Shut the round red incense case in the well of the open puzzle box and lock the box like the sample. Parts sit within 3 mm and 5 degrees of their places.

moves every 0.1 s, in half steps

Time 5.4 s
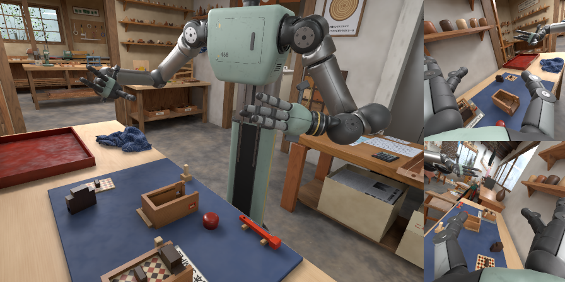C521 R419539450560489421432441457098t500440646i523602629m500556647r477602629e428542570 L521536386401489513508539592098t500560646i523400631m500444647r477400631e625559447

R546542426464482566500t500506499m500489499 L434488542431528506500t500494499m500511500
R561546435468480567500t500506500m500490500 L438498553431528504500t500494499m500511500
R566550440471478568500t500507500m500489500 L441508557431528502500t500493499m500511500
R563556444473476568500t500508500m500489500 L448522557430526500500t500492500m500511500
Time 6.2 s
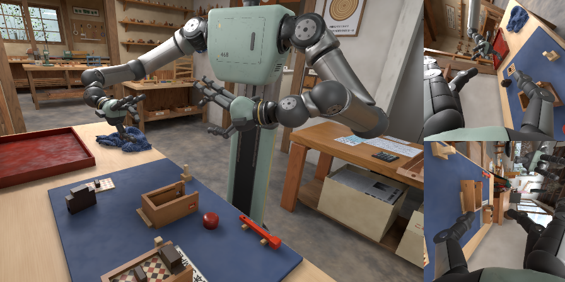C521 R440566426578531445530405490057t500456645i523602629m500530647r477602629e408529539 L498548408417527549532595501065t500544645i523400632m500462647r477400632e618547415

R508570465479470569500t500509500m500494500 L476568522431528495500t500496500i500498498m500512498r500498498e474462440
R492566467479468569500t500510500m500495500 L481574506431530493500t500500499m500501500e472460443
R479562472481466568500t500511500m500496500 L488576493430530492500t500498500e468456444
R461556474485464567500t500512500m500497500 L493576479432530491500t500497500i500496496r500496496e465460448
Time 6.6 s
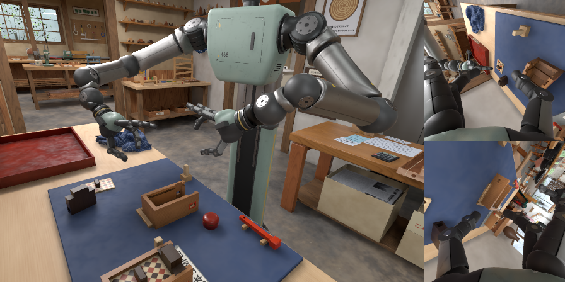C521 R437582419566561456572433517040t500466645i523602629m500523646r477602629e405524524 L494565407431557545530579447059t500541645i523401632m500465647r477401632e612539403

R448552477489464566500t500512500 L500576465434532489500i500496496r500496496e464458451
R430542479491462568500t500506499i500499501m500489497r500499501 L507576449435534484500e459460456
R419534486493460567500t500501500i500501500m500499500r500501500 L514570435436534482500e460460460
R411528490496462563500t500501500 L524562427438534480500e462456462
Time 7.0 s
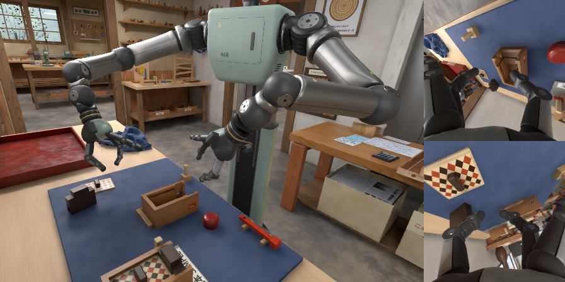C521 R420592414541585467586476545027t500473645i523603629m500518645r477603629e404516511 L496582394449582526518540410058t500539645i523401632m500464647r477401632e604530393

R417528495500466555500t500503500m500505501 L532552419439534477500e469450462
R444534499500478537500m500503501 L536548416445532476500e470458470
R478538501500492516500 L536546426456526477500
R495524503 L523544456474516485500
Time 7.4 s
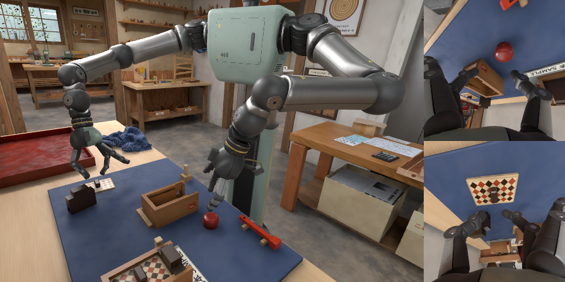C521 R409600414525593472582495557028t500476645i523601630m500522647r477601630e405513505 L504593376468595503501503400058t500539645i523401632m500463647r477401632e599522387

L509538486488506494500
R502498501500500500500 L504524499
R502498501
L500500502500500500500
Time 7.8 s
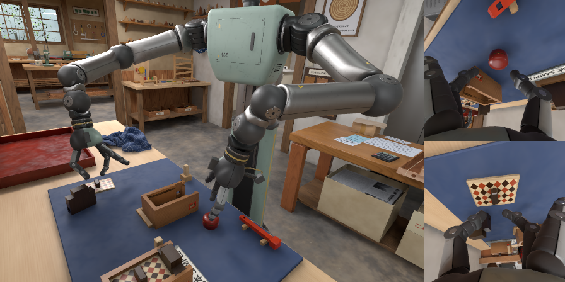C521 R409600414525593472582496557028t500476645i523601630m500522647r477601630e405513504 L504598375469595500499500400058t500539645i523401632m500463647r477401632e598523388

L500498502
R502498501
hold
R505496503 L503496503
R505496503
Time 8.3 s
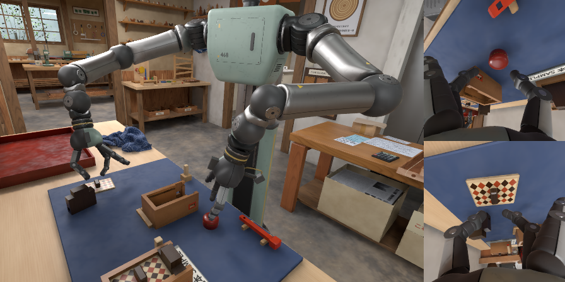C521 R409600414525593472582495557028t500476645i523601630m500522647r477601631e405513504 L504598375469595500499500400058t500539645i523401632m500463647r477401632e598523388

hold
hold
L499514494498498500500t500499500i500497497m500502500r500497497
L497530488t500495500m500504500
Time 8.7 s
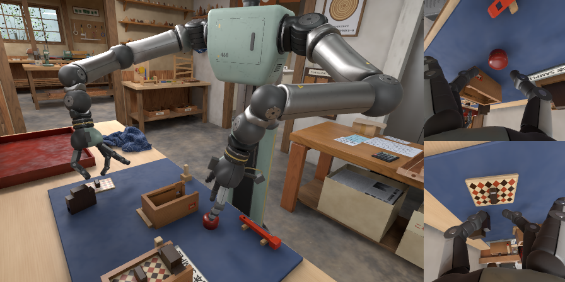C521 R409600414525593472582495557028t500476645i523601630m500522647r477601631e405513504 L504599375469595500500500400057t500539645i523401632m500464647r477401632e598524388

R502498501 L500536492m500505500
L501530498t500495500m500505500
L500520502t500495500m500505500
L500510502t500495500m500506500
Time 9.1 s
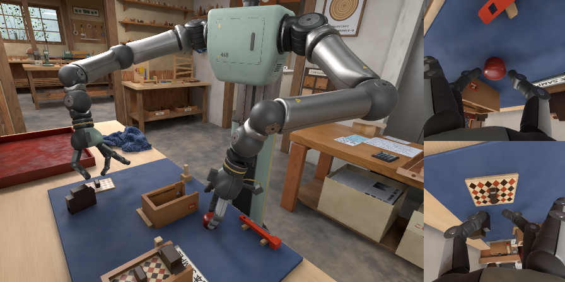C521 R409600414525593472582495557028t500476645i523601630m500522647r477601631e405513504 L504606373469595499500499400047t500534645i523401633m500469647r477401633e598526389

Lt500495500m500506500
Lt500495500m500506500
Lt500498500m500502500
Lt500496499i500497497m500507498r500497497
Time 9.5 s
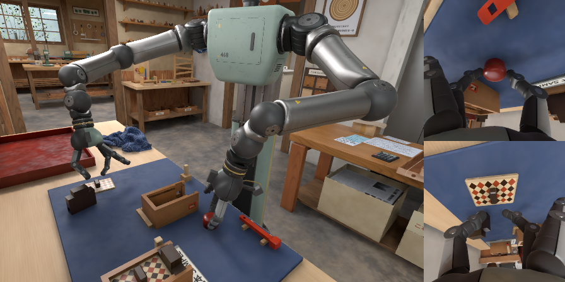C521 R409600414525593472582495557028t500476645i523601630m500522647r477601631e405513504 L504606373469595499500499400040t500530645i523401633m500473647r477401633e598526389

L502494501t500492498i500499500m500513496r500499500
L502474501t500489497i500503502m500518494r500503502
L500446502500498498500t500489497i500505504r500505504
L499416502t500488497i500506505m500517495r500506505e494460481
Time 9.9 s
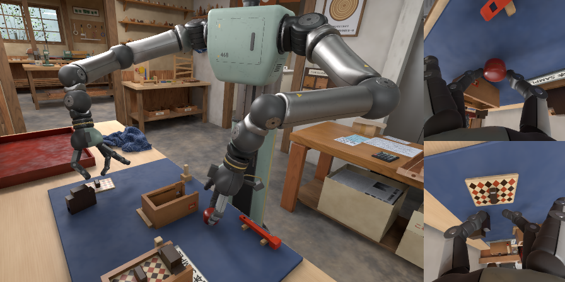C521 R409600414525593472582495557028t500476645i523601630m500522647r477601631e405513504 L504600374469595499501499400037t500530645i523404635m500474646r477404635e598524388

L497398503500492500500i500507505r500507505e493432471
L483412508504466501500e483428469
L466440514506440501500e465442473
L457470518508428500500i500504503r500505503e448460479
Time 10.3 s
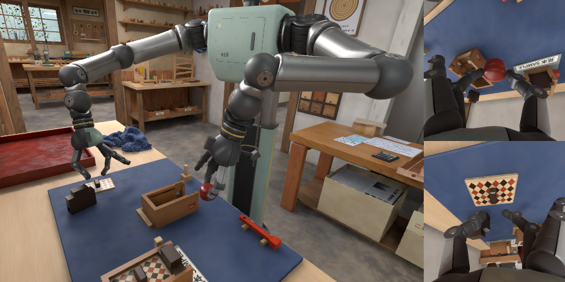C521 R409600414525593472582495557028t500476645i523601630m500522647r477601631e405513504 L500582375469595493525501403037t500529645i523411640m500474646r477411640e594510382

L455492519509426502500i500505503r500505503e437474486
L455502519507424503500e430478490
L455504519507424503500i500501500r500504502e420474492
L457504518505422505500i500501500e413464496
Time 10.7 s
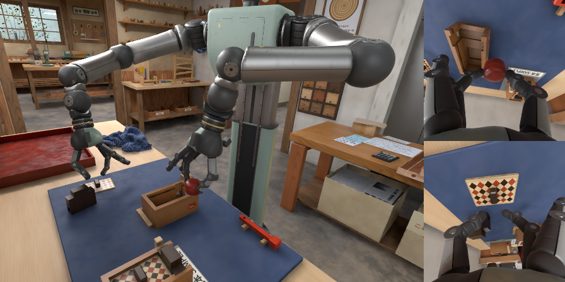C521 R409600414525593472582495557028t500476645i523601630m500522647r477601631e405513504 L489582378474595482573508433037t500529645i523416642m500474646r477415642e579504379

L457502518503422505500i500502501r500503501e408460501
L457502518504424507500i500504502r500503501e401452508
L455504519504422507500e393446517
L457506516502422508500i500503501r500504502e387444528
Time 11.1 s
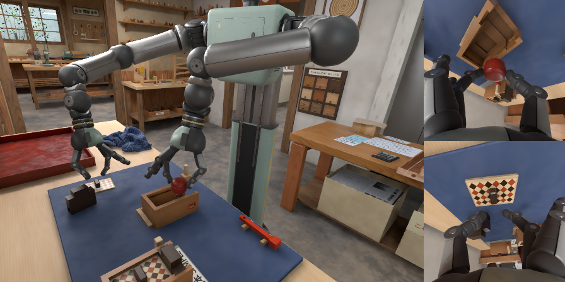C521 R409600414525593472582495557028t500476645i523601630m500522647r477601631e405513505 L479583382482594472598514485037t500529645i523418644m500474646r477420644e558494381

L460510513501430506500e401466533
L472520511501448506500i500503501e433500528
L487528507501470504500e461516519
L499520502500488502500e482516510
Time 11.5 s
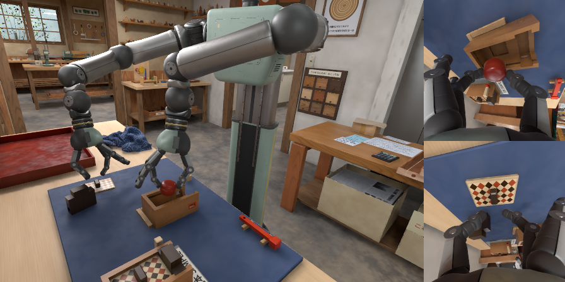C521 R409600414525593471582495557028t500476645i523601630m500522647r477601631e405513505 L472588384491594467595518524037t500529645i523421645m500474646r477422645e542491387

hold
hold
L502498501
R503500503m500498500 L500502502
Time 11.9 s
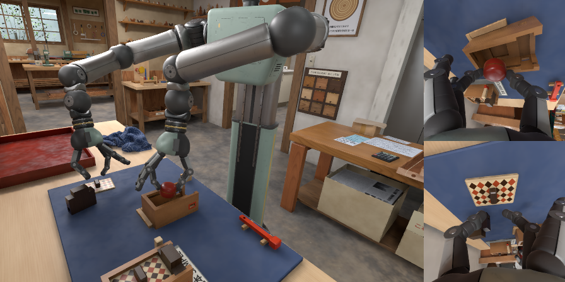C521 R409600414525593472582495557028t500476645i523601630m500522647r477601631e405513505 L472589384491594467595518525037t500529645i523422645m500474646r477423645e542492387

R502516508m500497499 L499514504500500502500
R500532510498500500500t500504499i500500499m500493498r500500499 L497526507499498504500
R501534506t500502500i500501499m500497500r500501499 L499536506
R503530503t500504501i500502498m500496501r500502498 L501542504
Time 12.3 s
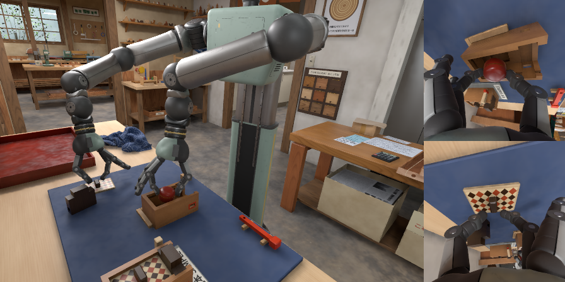C521 R409606415525592471582496557022t500478644i523599632m500517646r477599632e406516505 L471594385489594467595520526037t500529645i523422645m500474646r477423645e541496388

R502520501t500503501m500497501 L502536501
R502508501500500500500t500504500m500496500 L504530499
R504502501t500505500m500495500 L502522501
Rt500505500m500495500 L502516501t500491498m500513497
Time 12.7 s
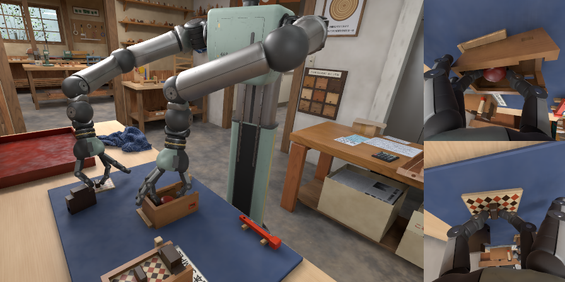C521 R409609415525592471582496557015t500481645i523600632m500514647r477600632e407517505 L471602385489594467595520526037t500529645i523422645m500474646r477423645e540500389

Rt500505500m500495500 L502510501t500497499m500504499
Rt500505500m500500499 Lt500501500m500499500
Rt500502499m500495498 L502500500
Rt500506497i500500499m500488495r500500499 Lt500501500
